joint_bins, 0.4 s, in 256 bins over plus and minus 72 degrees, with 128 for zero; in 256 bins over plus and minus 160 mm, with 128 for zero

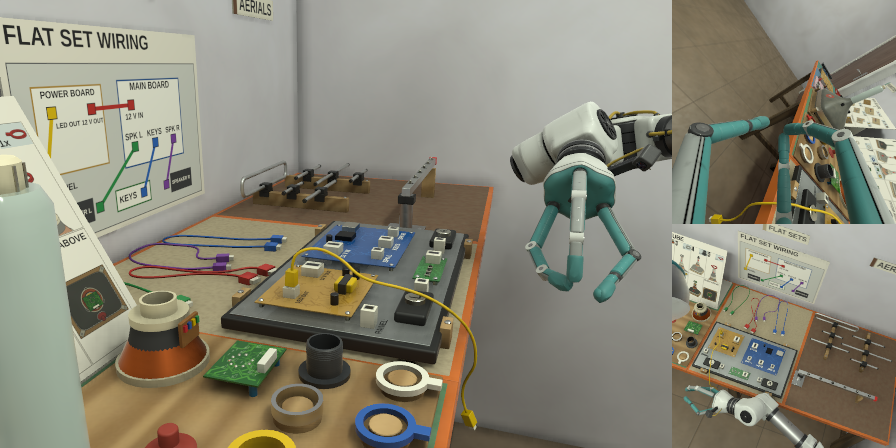R joints 87 54 -77 124 -71 32 -152, 480 109 833, 4 92 -39, 91 12 40, 16, tips 0 -29 200, 6 3 199, -6 3 200. Torso joints 115. Base. Camera 539 671 1042, 32 -90 -29, -94 -34 1

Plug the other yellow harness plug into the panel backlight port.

148 128 117 144 75 135 214 23 128 128 128 128 128 128 128 128 128 128 128 128 128
